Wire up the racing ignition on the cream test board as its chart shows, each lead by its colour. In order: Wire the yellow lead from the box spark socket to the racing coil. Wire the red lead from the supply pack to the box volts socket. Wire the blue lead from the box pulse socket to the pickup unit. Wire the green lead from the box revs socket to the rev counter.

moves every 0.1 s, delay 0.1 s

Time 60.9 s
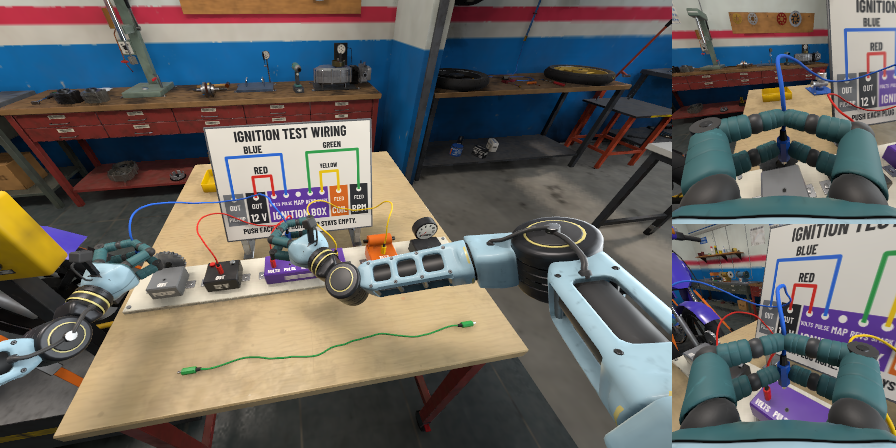C541 R465601364436504577577501564000t519495607i519506607m481511607r481488607e568567307 L387604353503501600600504497000t519505608i519494608m481489608r481511608e369560237

R495539507e480522497 L502532507
R498532504e486519496 L501526504
R499525502e489515496 L502520502
R500515500e492510498 L501512500e503509506
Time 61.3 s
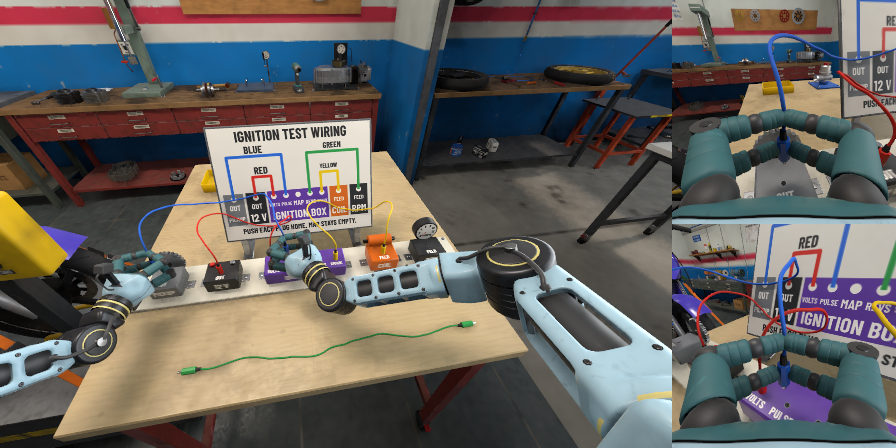C541 R462615367437503578578501563000t519495607i519506607m481511607r481488607e561575306 L387616356502501600600504498000t519505608i519494608m481489608r481511608e372564246

R500508500 Le501507500
hold
L501499499
hold
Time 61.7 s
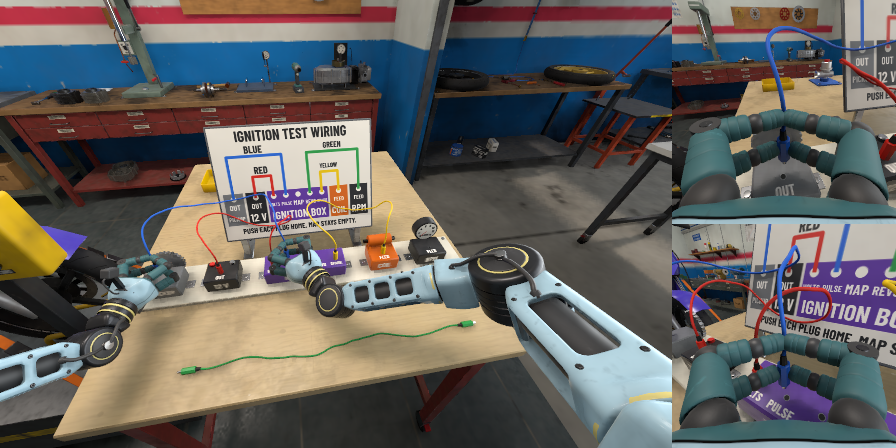C541 R461619368437504578578501563000t519495607i519506607m481511607r481488607e559578306 L387619357502501600600504498000t519505608i519494608m481489608r481511608e372566247

hold
hold
R502502499 L500503498
R503505499 L500507498
R503508499 L500509497
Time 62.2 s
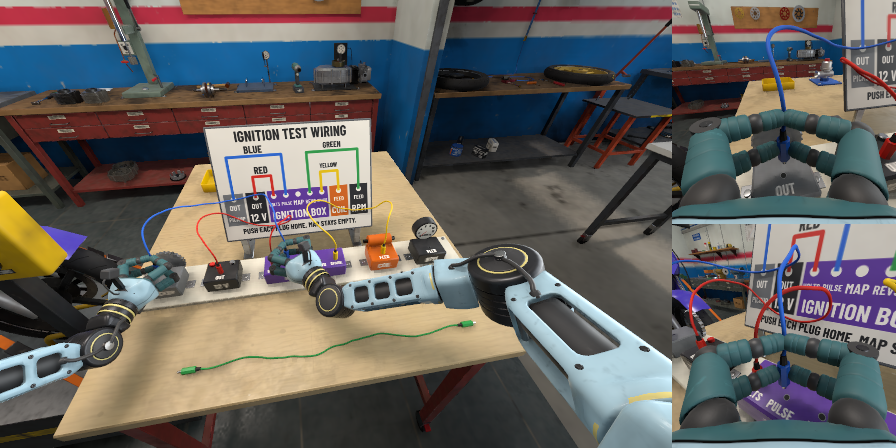C541 R461620368437504578578501563000t519495607i519506607m481511607r481488607e559578306 L386620357502501600600504498000t519505608i519494608m481489608r481511608e372566247

R503509500 L500509498
R502509499 L500510498
R501509499 L501510499r500488491
R501508499 L501509499
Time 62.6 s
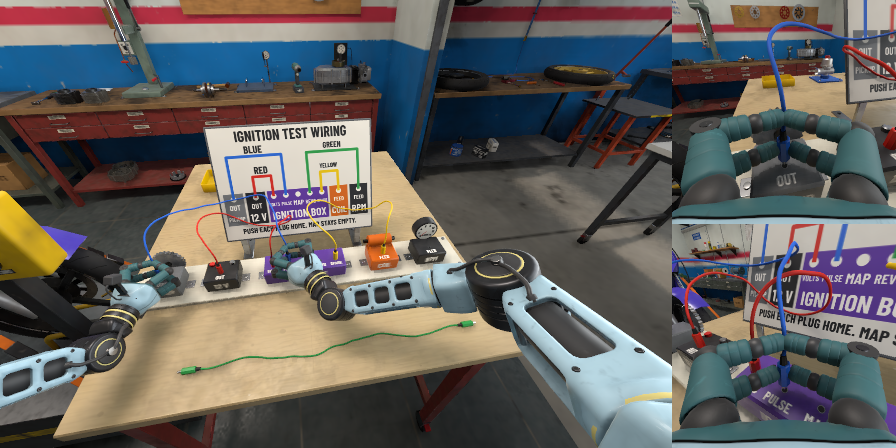C541 R462623368437504578578501563000t519495607i519506607m481511607r481488607e558580305 L386624356502501600600504498000t519505608i519494608m481489608r481511608e373568248

R501508499 L501508499
R501509499 L501509499499500500500
R501510499 L501511500
R500511500 L501512500
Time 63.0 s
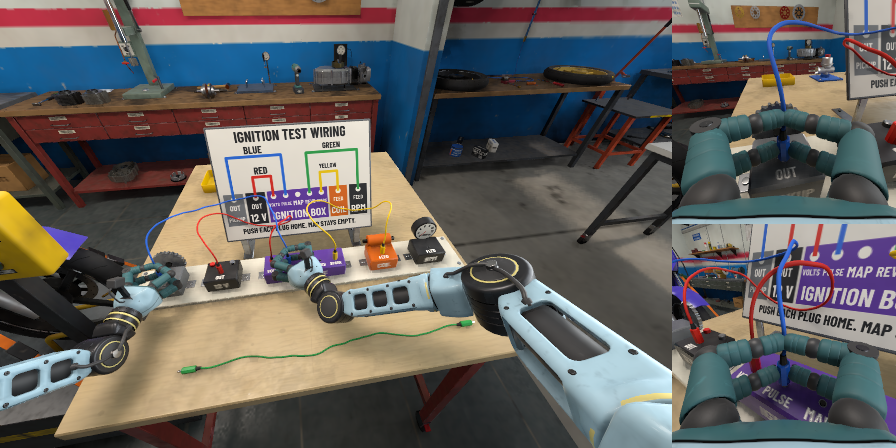C541 R462625369437503578578500563000t519495607i519506607m481511608r481489608e557582305 L386626357502501600600504498000t519505608i519494608m481488608r481511608e374569251

R500512500 L501513500
hold
hold
R500503500 L501505499
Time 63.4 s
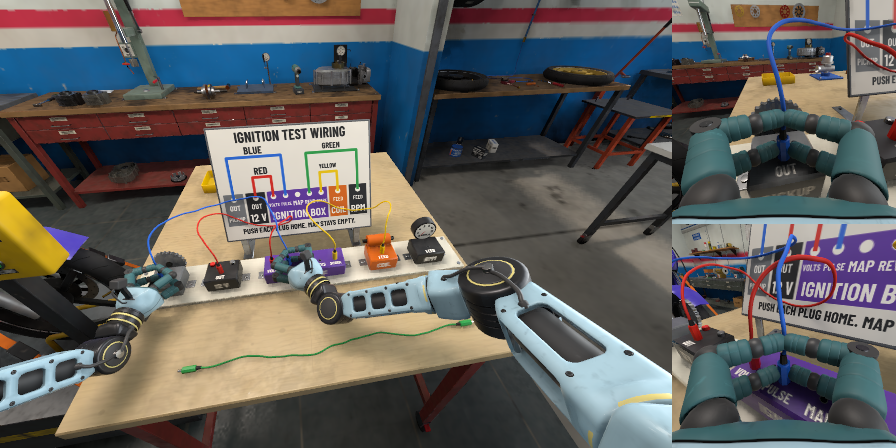C540 R461627369437503578578501563000t519495607i519506607m481511608r481489608e556583305 L385627358502501600600504498000t519505608i519494608m481488608r481511608e374571252

R500500500r500512491e501496501 L501501499
R500498500 L501499500
R501497499 L501498499
R501497499 L501498499
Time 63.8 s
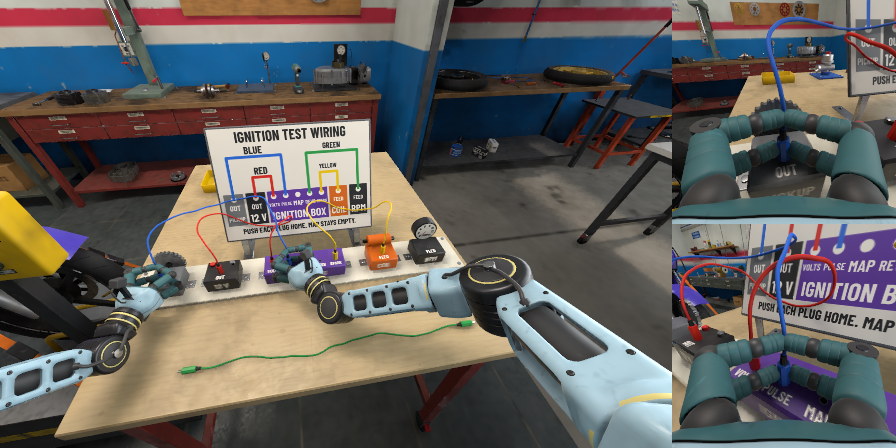C541 R462627369437504578578501563000t519495607i519506607m481511608r481489608e556582305 L386627357502502600600504498000t519505608i519494608m481488608r481511608e374570251

hold
hold
hold
R501498499 L501499499
R501499499t500502497i500495495m500492494r500508494 Lt500498496i500506494m500508494r500493494
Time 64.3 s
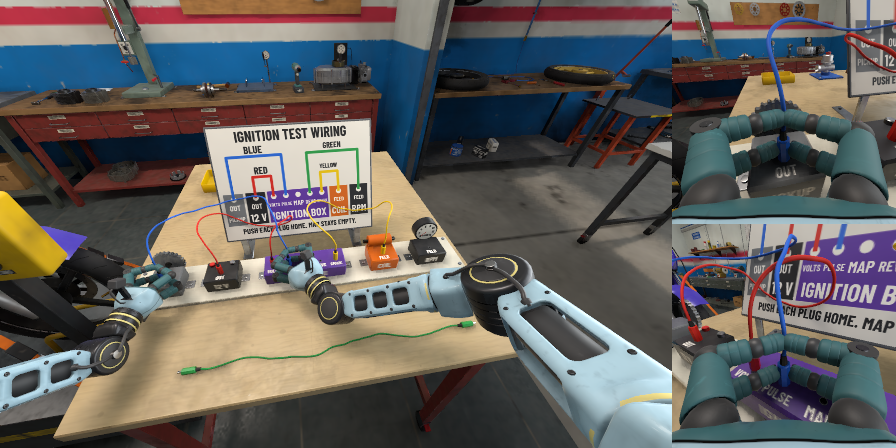C541 R462626368437504578578501563000t519495607i519506607m481511608r481489608e557582304 L386627356502502600600504498000t519505608i519494608m481488608r481511608e374570249

Rt500493500i500505500m500501499r500499499 Lt500507500i500495499m500499499r500502499
Rt500487501i500513502m500508501r500492501 L501500499t500513501i500487501m500492501r500508501
R502499498t500486502i500514502m500509501r500491501 L501500498t500514502i500485502m500491501r500509501
R503499496t500489502i500513502m500509501r500491501 L501499496t500511502i500488502m500491502r500509502
R507498492t500496501i500506501m500504501r500496501 L501498492t500504501i500494501m500496501r500504501
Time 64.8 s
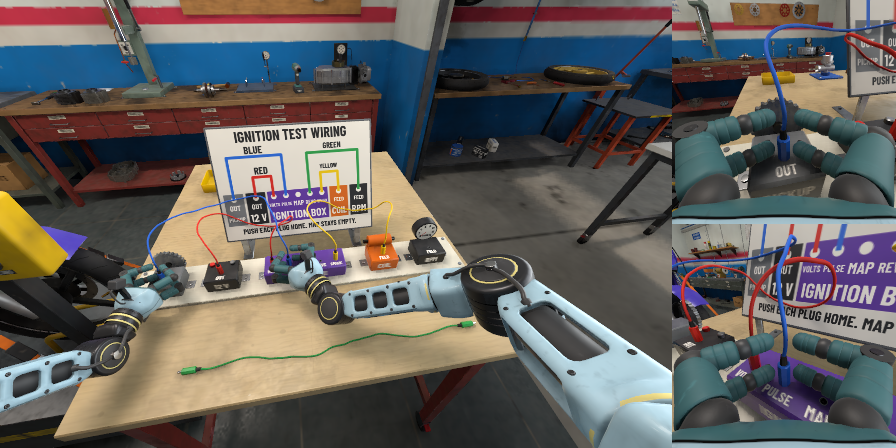C541 R462626368437504578578501563019t519482609i519517609m481518609r481482609e557582304 L386627356502502600600504498019t519518609i519483609m481482609r481518608e374570250

R511496487i500502500m500501500r500499500 L501497488i500498500m500499500
R515490480i500499500r500501500 L502494484t500499500r500499500
R516484475500498500500e523489501 L502492481
R513481475501493499500e525483502 L502491481
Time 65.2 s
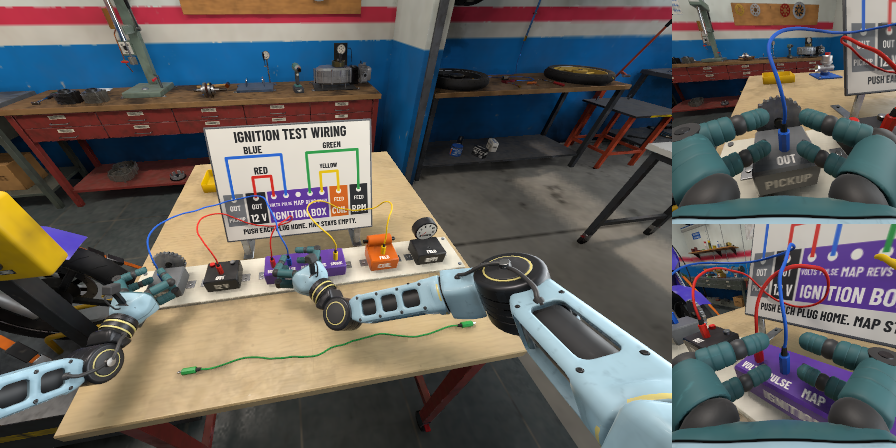C541 R465625364437504578578501563025t519480609i519521609m481521609r481479609e562581304 L386626352502502600600504498025t519520609i519479609m481479609r481521609e373569246

R511481478501487497500 L502490483
R513482480501483495500 L501489484497500500500
R519483481501482493500 L502486484493499501500
R530487481501482490500 L504483482489500502500
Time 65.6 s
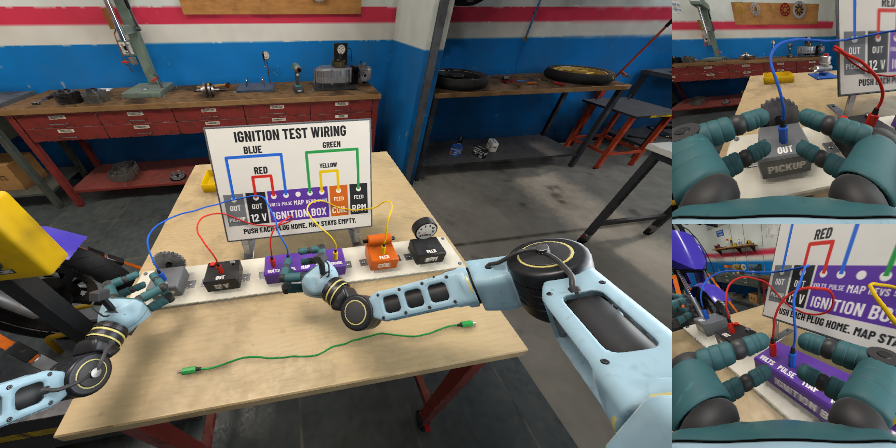C541 R470617355426506567567497574024t519480609i519520609m481521609r481480609e572574305 L386623346501504600600504499025t519520609i519479609m481479609r481520609e370566240

R538491482501483487500 L507481480486501502500
R545495484500484485500e544470482 L511483478485505502500
R548499486500486483500 L515487476485508502500
R550502487499488481500 L518492476485512503500
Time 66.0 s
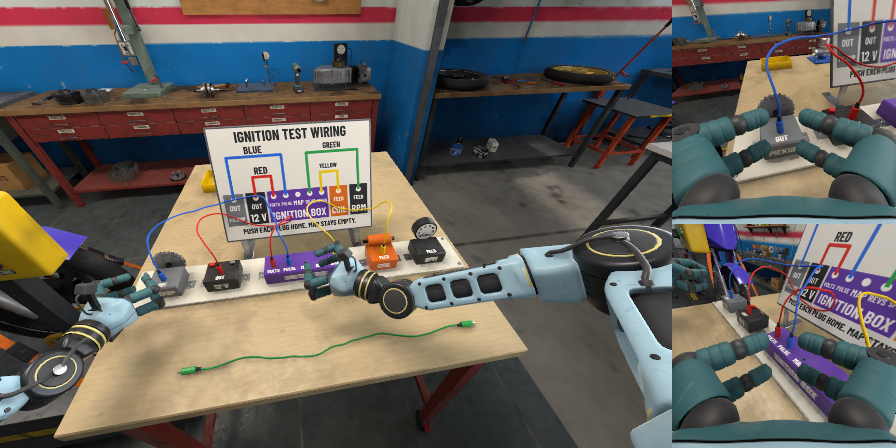C541 R482615349416518552550487585024t519480609i519520609m481521609r481480609e587564300 L388617339503521598600506496025t519520609i519479609m481479609r481520609e368561228

R551504488499490479500 L520496476486515503500
R551504488499491478500 L521499477487518503500
R549503488499492479500 L521501478488519503500
R548504489499494480500e531503464 L520502479489520503500
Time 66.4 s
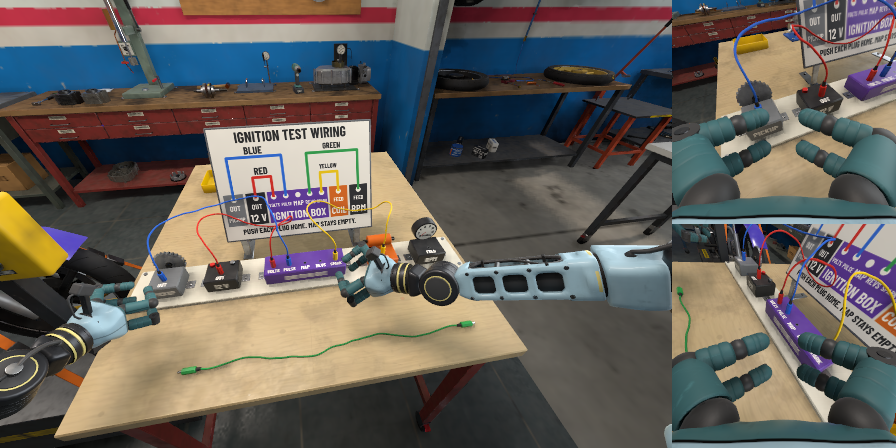C541 R500617344418539542535477591024t519480609i519520609m481521609r481480609e601556290 L395617330519538591597508477025t519520609i519479609m481479609r481520609e368559217

R546504489498495481500e527505465 L520502480490520503500
R545504489498496481500 L519503481490520504500
R543504490498496482500 L518504482490520506500
R541504491498497483500 L517504483489520507500
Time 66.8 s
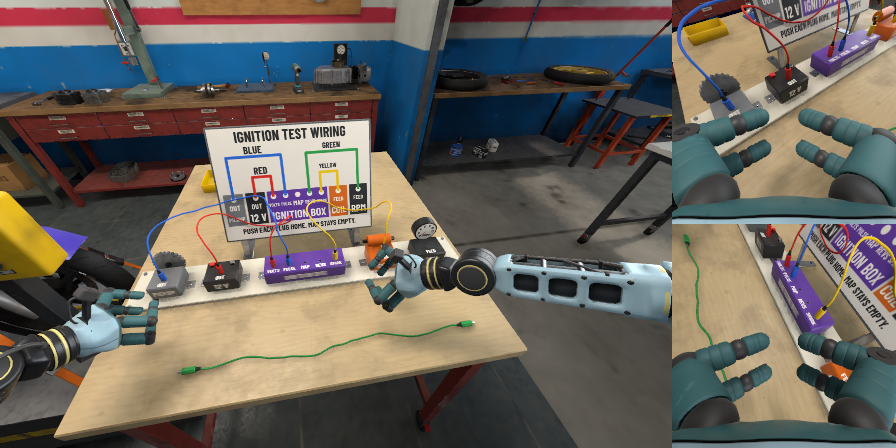C541 R514618341426556537525472593024t519480609i519520609m481521609r481480609e611557278 L402618324535548580589508456025t519520609i519479609m481479609r481520609e368558212

R539503491497497484500 L517505484489519507500
R538503491497498485500 L516505485488518508500
R538503491497498486500 L516505486488517509500
R536504491497499487500 L515505486488517511500
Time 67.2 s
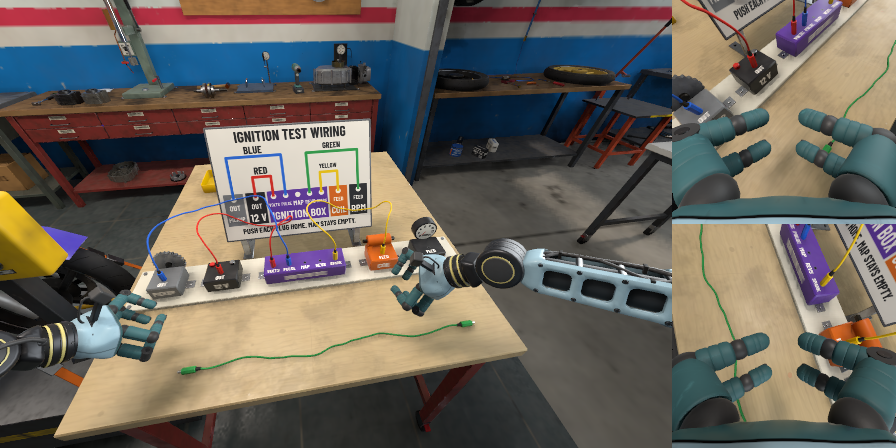C541 R529619337437570533516471594024t519480609i519520609m481521609r481480609e616556269 L408619318548561563576508435025t519520609i519479609m481479609r481520609e368557213

R535504491496500488500 L515505487489517511500
R533503492496501488500 L514506487489516512500
R532503493496501489500 L513507488489515513500
R531503493496500489500 L512507489489514514500
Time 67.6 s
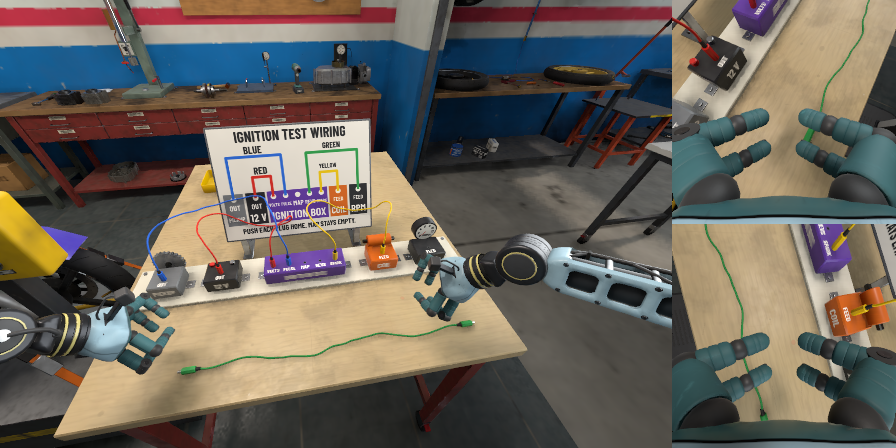C541 R542621334449581529511473596024t519480609i519520609m481521609r481480609e618557262 L414622312549577541558507419025t519520609i519479609m481479609r481520609e367557218

R531503493496500489500 L512508490489514515500
R529504493495499488500 L512509490490513515500
R528504493495499487500 L511509491490513516500
R526506494494498486500 L510510492491512516500
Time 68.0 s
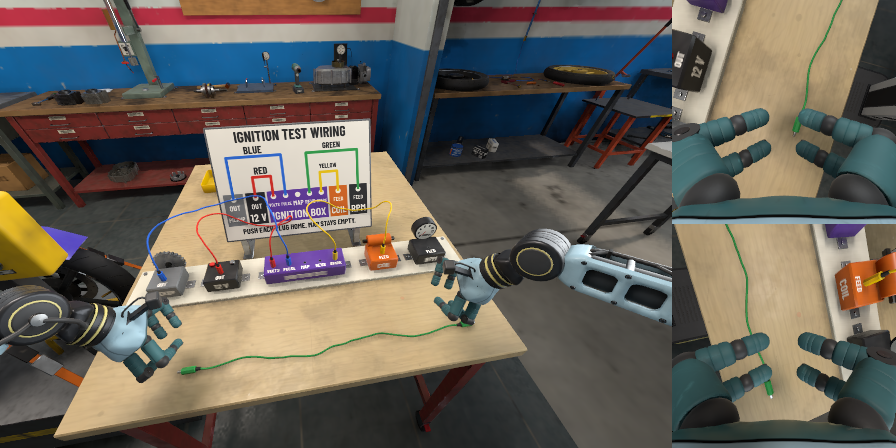C541 R553622332460588524507476597024t519480609i519520609m481521609r481480609e619557258 L418626308539589523542505409025t519520609i519479609m481479609r481520609e367558226

R525507494493497486500 L509511493491512517500
R523509495492495484500 L508512494492511518500e505507531
R520511496491494483500 L507512495492510518500e507508533
R517512496491493482500 L506511496494509517500
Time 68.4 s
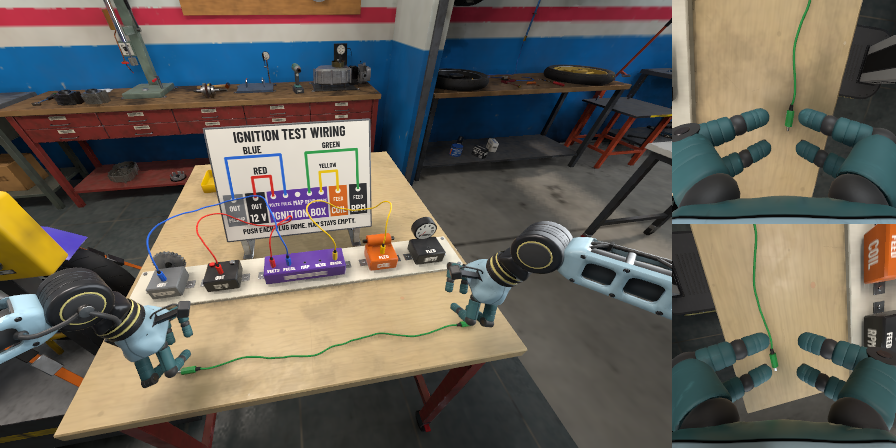C541 R562625329475596515499484599024t519480609i519520609m481521609r481480609e619557259 L421630306522597509527502404025t519520609i519479609m481479609r481520609e368559237

R514512497491492482500 L505510497495508516500
R510512497492491483500 L503509497496507513500
R508513498493492486500 L502509497496506510500
R506519497496495491500e493498518 L502512497498504506500
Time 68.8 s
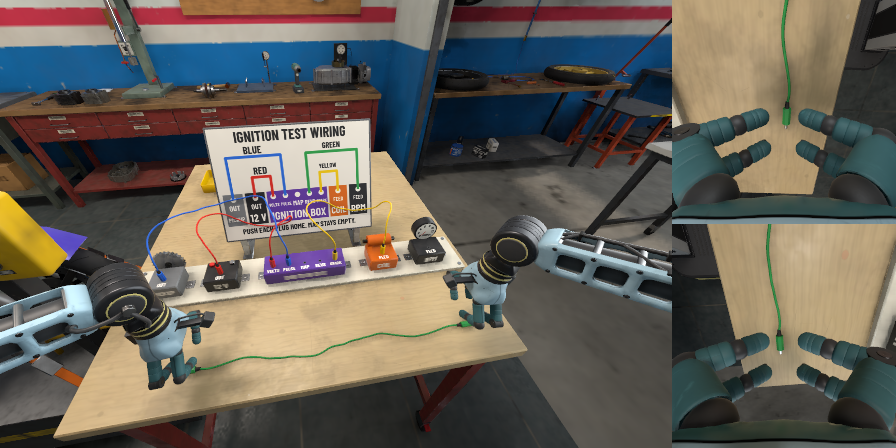C541 R567630328494600503487496599024t519480609i519520609m481521609r481480609e616556267 L422634305504600501518500402025t519520609i519479609m481479609r481520609e371562246

R506525497e496500512 L501516498
R505526497 L501517498500500501500
R503522498 L500514499
R501514499500500500500 L500509499
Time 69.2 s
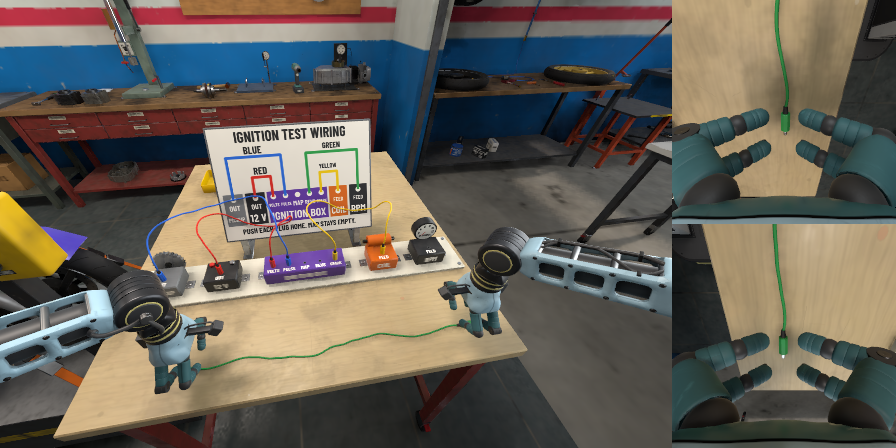C541 R569639328500600500484500599024t519480609i519520609m481521609r481480609e614556271 L422639304500600499515499401025t519520609i519479609m481479609r481520609e372563250

R500507499
hold
hold
hold
hold
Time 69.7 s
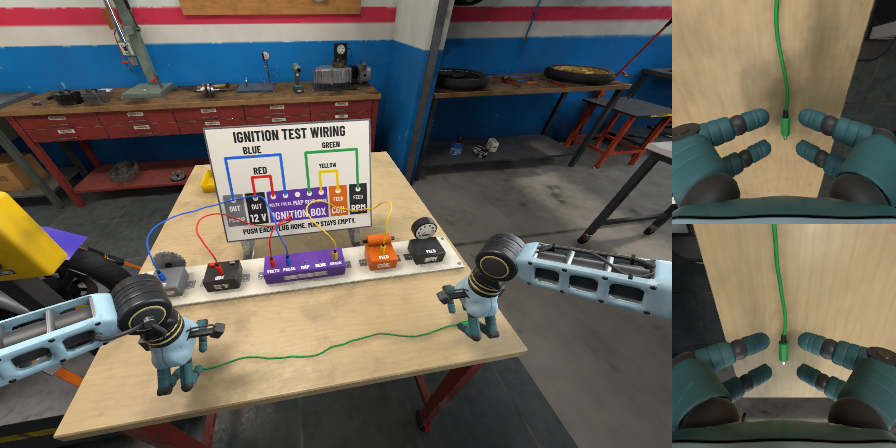C541 R569642327500600500484500599024t519480609i519520609m481521609r481480609e614556272 L422641304500600499516499401025t519520609i519479609m481479609r481520609e373564250

hold
R499500500 L499500499
hold
R499499499 L499500499
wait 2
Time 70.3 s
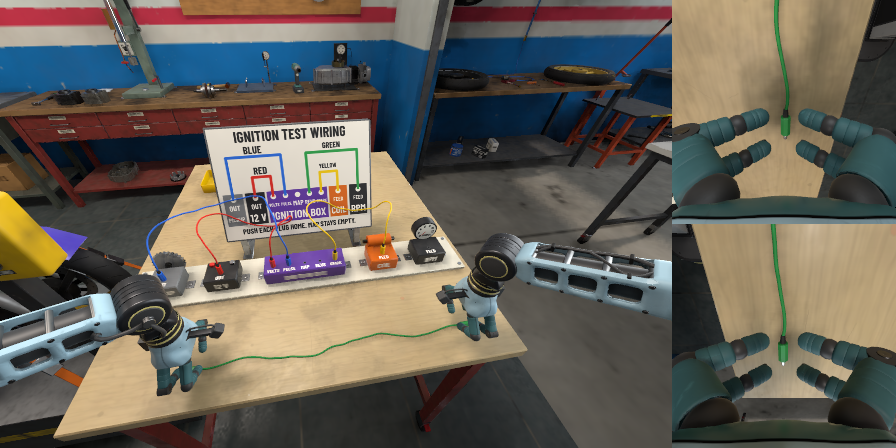C541 R569642328500600500484500599024t519480609i519520609m481521609r481480609e614556273 L422641304500600500516500401025t519520609i519479609m481479609r481520609e373564250

hold
R500505499 L501505499
R500511499 L501511498
R500516499500501500500 L501516498
R500517499 L501517498
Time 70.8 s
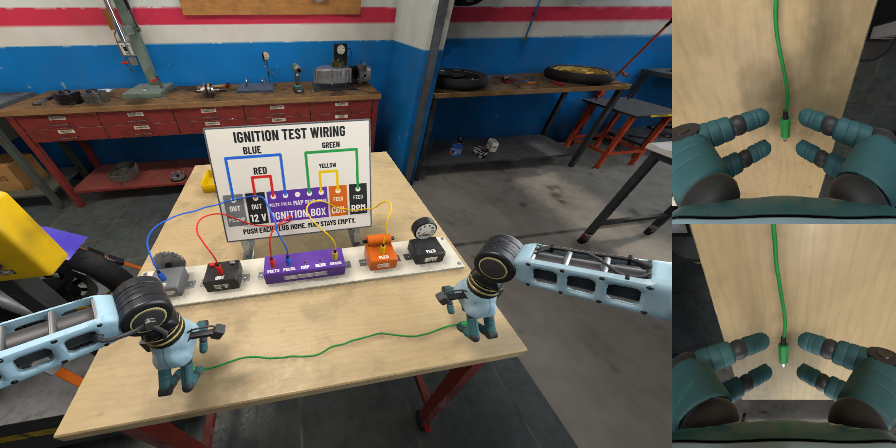C541 R569643328500600500484500599024t519480609i519520609m481521609r481480609e613557273 L422643304500600500516500401025t519520609i519479609m481479609r481520609e373565250

R500515499 L501516499501500500500
R500514498 L500514499
R500511499 L500511499
R500508499 L500509499
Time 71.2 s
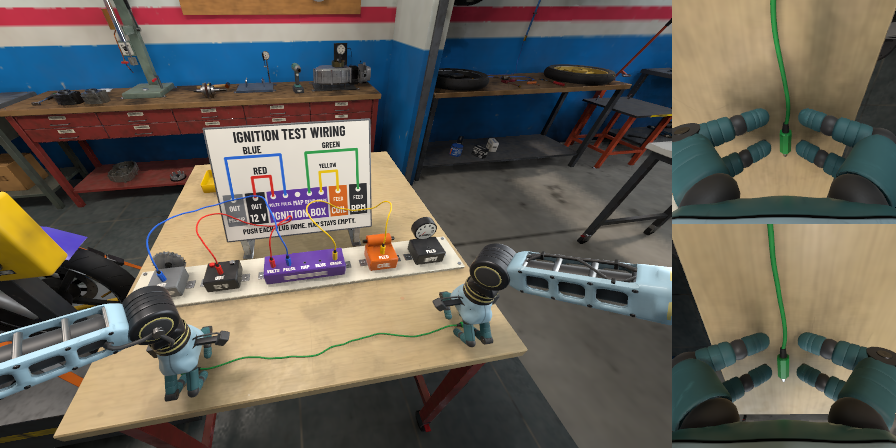C541 R569648327500600500485500599024t519480609i519520609m481521609r481480609e612558275 L422648304500600500516500401025t519520609i519479609m481479609r481520609e374567251

R500504499
hold
Li500501501
Rm500500501 Lt500501501r500501501
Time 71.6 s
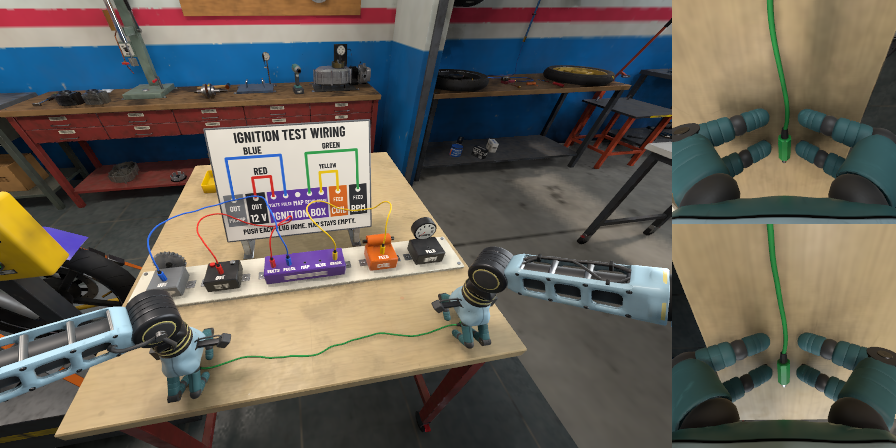C541 R569651328500600500485500599023t519480609i519520609m481520608r481480608e612558277 L422651304500600500516500401024t519520609i519479609m481480609r481520608e374568252

Ri500501501r500499501 Lm500500501
Rt500504501i500496501m500496501r500504501 Lt500496501i500505501m500505501r500496501
hold
Rt500505501i500495501m500496501r500504501 Lt500495500i500505500
Rt500505500i500495500m500495500r500504500 Lt500495500i500505500m500505500r500495500
Rt500505500i500495500r500504500 Lt500495500i500505500m500505500
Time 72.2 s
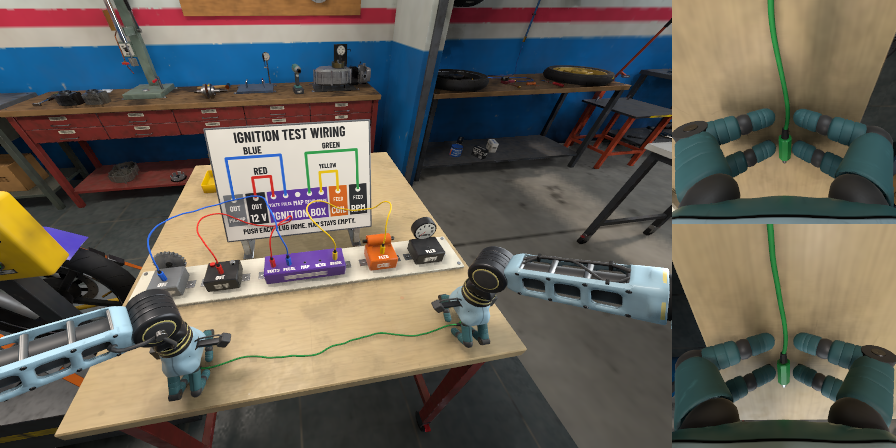C541 R569650328500600500485500599014t519485609i519516609m481516609r481484609e612558277 L422651305500600501516501401014t519515609i519485609m481484609r481516608e374568252

Rt500505501i500495501m500496501r500504501 Lt500496501r500496501
Rt500504501i500496501m500496501r500504501 Lt500496501i500504501m500499501r500501501
Rt500504501i500496501m500501501r500499501 Lt500496501i500504501
Rt500505500i500495500 Lt500496501i500504501
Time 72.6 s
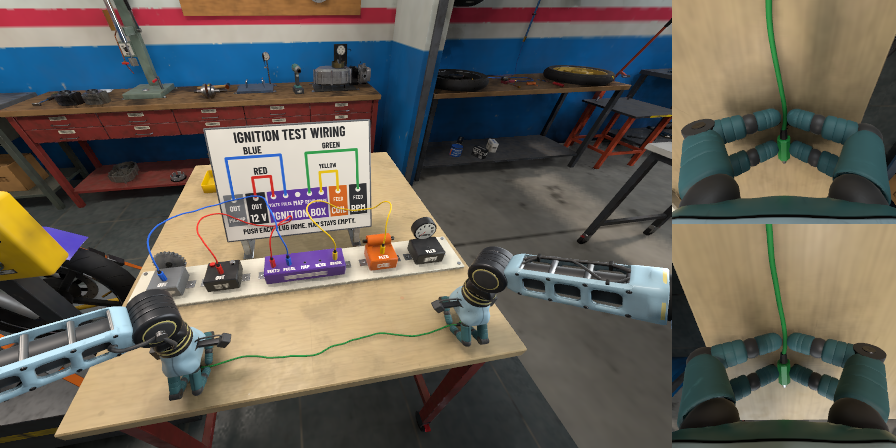C541 R569650328500600500485500599003t519491609i519510609m481513609r481487609e612558277 L422651305500600501516501401003t519510609i519490609m481487608r481513608e374568252

Rt500505500i500495500 Lt500496501i500504501
Rt500505500 Lt500495500i500505500
Rt500501499i500497498m500497499r500503499 Lt500499500i500501500
Rt500505496i500492494m500491495r500509495 Lt500497497i500506496m500506497r500494497
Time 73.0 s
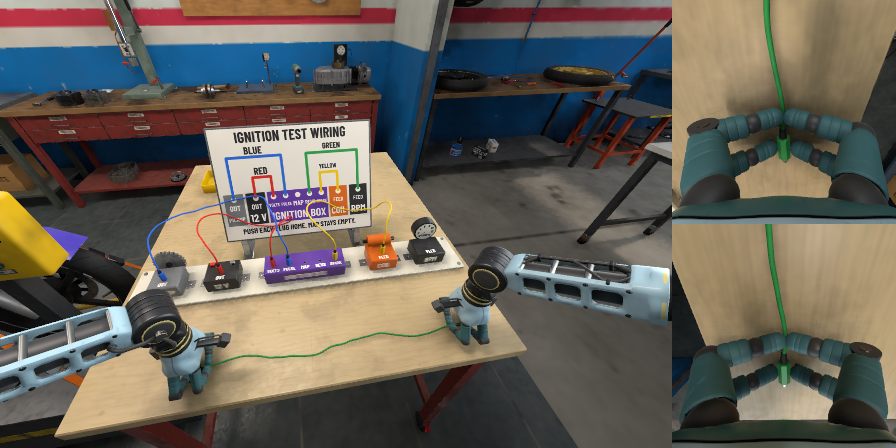C541 R569650328499600500485500599000t519494609i519509609m481514609r481486609e612558277 L423650305500600501516501401000t519507610i519492610m481486609r481514609e374568252

Rt500508493i500487490m500486491r500514491 Lt500493494i500511492m500511493r500489493
Rt500508493i500486489m500486490r500514490 Lt500491493i500514489m500514490r500486490
Ri500487490m500487491r500513491
hold
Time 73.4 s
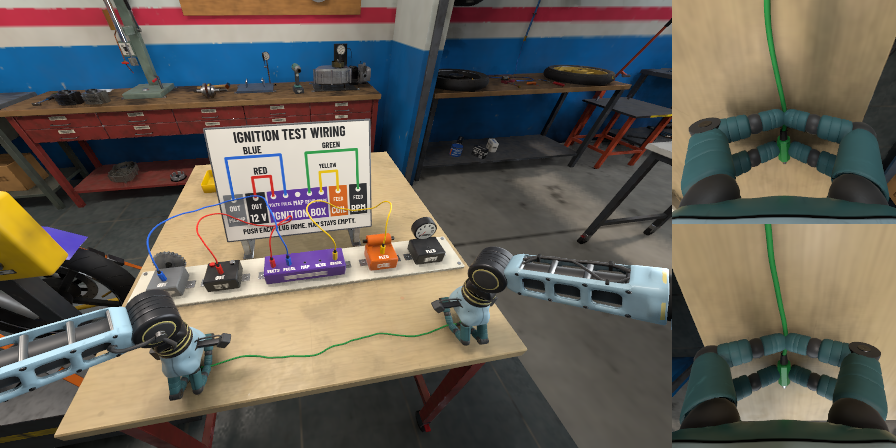C541 R569651328500600500485500599000t519495608i519507608m481511607r481489607e612558276 L423651304500600500516500401000t519506608i519494608m481489607r481512607e374568252

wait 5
R501496499 L499493499
R501488499 L500484499
R500478499 L501471500
R500472499501502501500 L502464501501500499500
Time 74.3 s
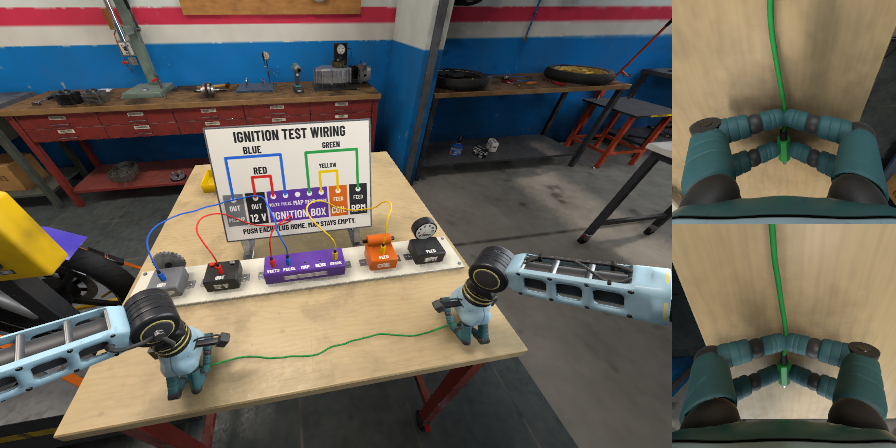C541 R569650328500600500485500599000t519495608i519507608m481511608r481489608e612558275 L422650304500600500516500401000t519506608i519494608m481489607r481512607e374567251

R500474499503505505500 L502467501503499495500
R500480500506509510500 L502474502505497490500
R500483500508511513500 L502478502507497487500
R501483501509513515500 L503478503508497485500
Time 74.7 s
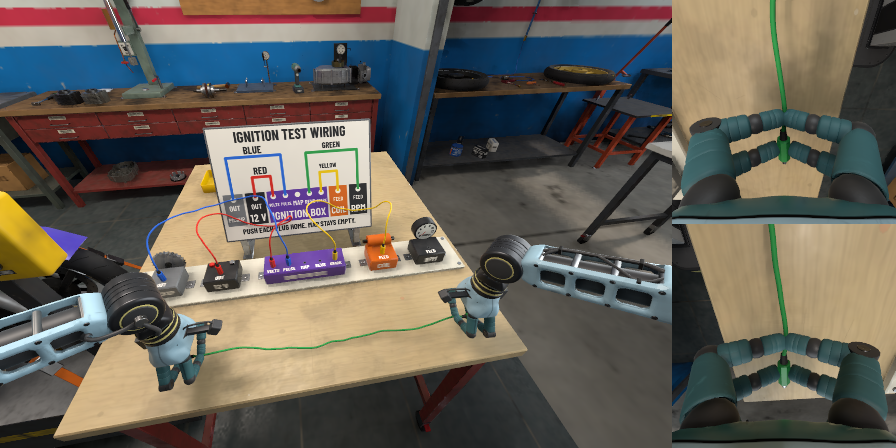C541 R569641328494600504490496599000t519495608i519507608m481511608r481489608e615557269 L423637305505600504517503402000t519506608i519494608m481489607r481512607e371563247

R501481501509514516500 L503477503509497485500
R501481501510514516500 L504477504510496485500
R501481501510514516500 L504476505510496485500
R500481502510514516500 L505476505511496485500
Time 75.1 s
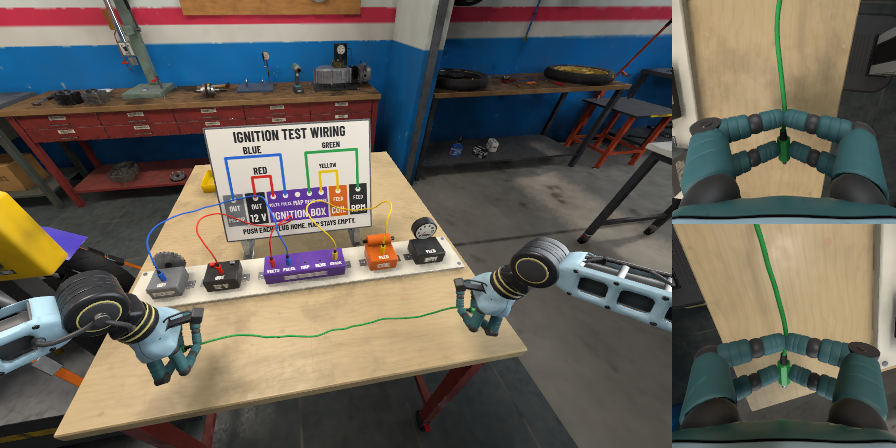C541 R569634329478596517509484598000t519495608i519507608m481511608r481489608e619558257 L425629307523596515522510403000t519506608i519494608m481489607r481512607e369561237

R500480502510514516500 L506475506511497485500
R500479503510514516500e502508468 L507475507511497485500
R500479503510514516500 L509476508512497485500
R499479504510514516500 L511477510512497485500
